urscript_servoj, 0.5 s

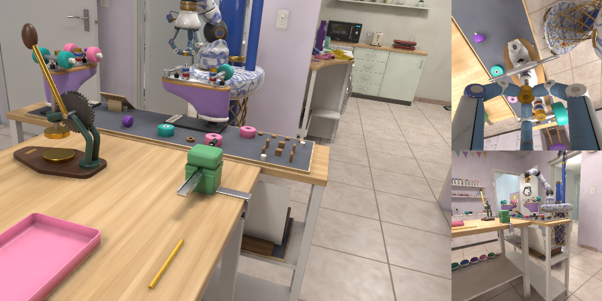R joints 48 29 71 105 -29 68 -99, 473 47 1046, 0 0 -100, -66 75 1, 21, tips 0 -20 132, 16 9 132, -16 9 132. Torso joints 542. Base. Camera 1678 587 1246, -88 -26 -39, -32 94 10
servoj([0.8396, 0.5032, 1.2365, 1.8313, -0.5083, 1.1839, -1.7283])
rq_move(216)
set_thumb([0.000, -0.020, 0.132])
set_index([0.016, 0.009, 0.132])
set_middle([-0.016, 0.009, 0.132])
set_torso([0.542])
set_base([0.000, 0.000, 0.0000])

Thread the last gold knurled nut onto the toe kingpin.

servoj([0.8285, 0.5113, 1.2242, 1.8463, -0.5191, 1.1636, -1.7168])
rq_move(243)
set_thumb([0.000, -0.012, 0.127])
set_index([0.006, 0.001, 0.124])
set_middle([-0.007, 0.002, 0.125])
